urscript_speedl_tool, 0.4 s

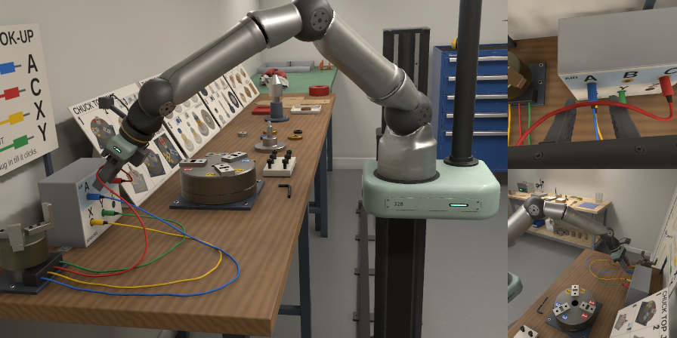R -337 341 1089, -62 78 12, 19 0 98, 40. Camera 484, -2 29 96, 100 5 0

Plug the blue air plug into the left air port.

speedl(in_tool([0.000, 0.000, -0.156, 0.00, 0.00, 0.00]), a=5)
rq_move(163)
